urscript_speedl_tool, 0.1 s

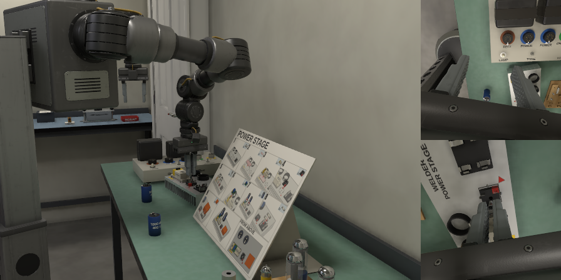R -70 401 1476, 0 100 0, -87 0 -49, 8. L -294 178 1730, 0 100 0, 100 0 9, 60. Base. Camera 490, 0 19 98, 100 1 0

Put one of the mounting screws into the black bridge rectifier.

speedl(in_tool([0.000, 0.000, 0.010, 0.00, 0.00, 0.00]), a=5) # right
rq_move(255) # right
speedl(in_tool([0.000, 0.000, 0.000, 0.00, 0.00, 0.00]), a=5) # left
rq_move(116) # left
set_base([0.000, 0.000, 0.00])
